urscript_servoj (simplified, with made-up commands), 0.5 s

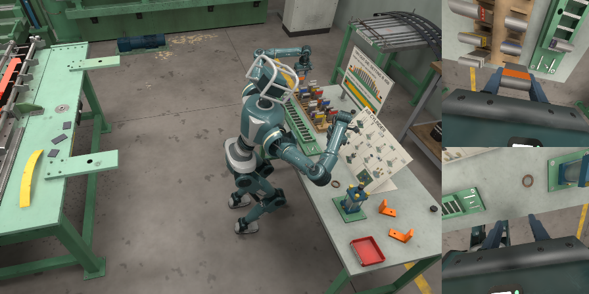R joints 154 73 -115 120 -55 113 -130, 291 -321 1091, -1 0 -100, 0 -100 0, 54. L joints 130 66 -117 92 -74 100 -67, 443 406 1015, 0 0 -100, -100 1 0, 50. Torso joints 306. Base. Camera -487 -1217 2229, 14 67 -73, 98 -22 -1
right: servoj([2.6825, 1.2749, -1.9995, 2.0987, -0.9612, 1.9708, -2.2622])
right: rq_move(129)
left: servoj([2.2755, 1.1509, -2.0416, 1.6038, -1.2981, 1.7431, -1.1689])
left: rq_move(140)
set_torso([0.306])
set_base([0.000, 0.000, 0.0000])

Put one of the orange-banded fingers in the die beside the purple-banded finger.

right: servoj([2.6831, 1.2758, -1.9992, 2.0988, -0.9613, 1.9715, -2.2625])
left: servoj([2.3914, 1.2111, -1.9741, 1.8977, -1.1935, 1.8343, -0.8997])
left: rq_move(163)
